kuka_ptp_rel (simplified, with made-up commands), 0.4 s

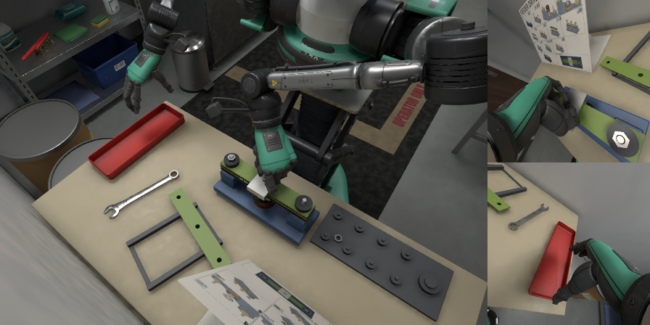R joints 87 102 -79 139 -117 64 -125, 404 -341 955, 0 2 -100, 98 -19 -1, 96, tips 15 -12 123, 21 106 124, 4 106 125, -13 107 122, -28 104 102. L joints 127 21 -117 115 85 -94 141, 443 79 953, 0 -1 -100, -59 -81 0, 8, tips 23 -31 106, 19 -61 108, 6 -45 63, -10 -43 56, -22 -42 51. Torso joints 231. Base. Camera 772 282 1542, -46 -38 -80, -60 80 -3

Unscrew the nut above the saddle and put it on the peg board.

R: PTP_REL {A1 -0.09, A2 -0.04, A3 -0.12, A4 -0.18, A5 -0.05, A6 -0.18, A7 -0.08}
L: PTP_REL {A1 2.75, A2 17.76, A3 -4.02, A4 12.65, A5 -18.59, A6 25.11, A7 -41.21}
L: GRIP(18.2)
L: SET_thumb({thumb_x -5.9, thumb_y 5.6, thumb_z -0.5})
L: SET_index({index_x -1.2, index_y -6.5, index_z 0.0})
L: SET_middle({middle_x 0.0, middle_y -0.3, middle_z 7.5})
L: SET_ring({ring_x 0.3, ring_y 0.8, ring_z 4.6})
L: SET_little({little_x 0.3, little_y 2.2, little_z 4.0})
